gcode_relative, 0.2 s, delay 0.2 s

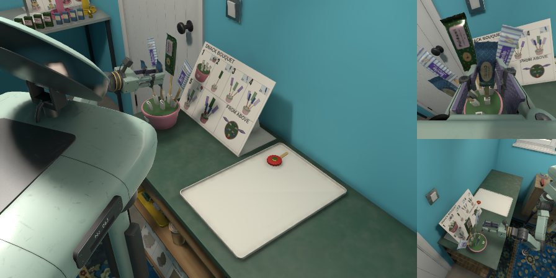R 809 127 256, 83 -52 -18, -55 -80 -24, 35. Base. Camera -305 -457 923, 75 26 -61, 33 -94 0

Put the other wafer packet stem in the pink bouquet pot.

G91 G1 X0.5 Y0.8 Z-1.2 A0.0 B0.0 C0.0 S0.4
